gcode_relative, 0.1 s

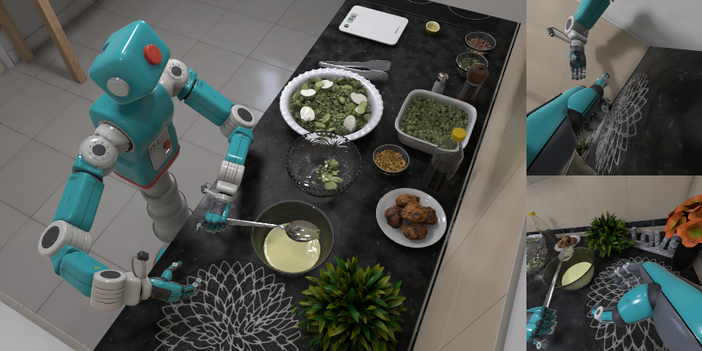R 385 -286 1100, 0 86 -50, 97 -13 -23, 41, tips 10 6 82, 14 56 82, 3 56 82, -8 56 81, -18 58 72. L 332 -143 968, 17 -52 -84, -9 84 -54, 0, tips 36 -66 51, 15 -31 37, 3 -30 35, -8 -28 32, -20 -28 31. Camera 719 -502 1936, -31 49 -82, 88 48 -4

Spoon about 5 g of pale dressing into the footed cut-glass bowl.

T1 G91 G1 X0.0 Y0.0 Z0.0 A0.0 B0.0 C0.0 S41.3
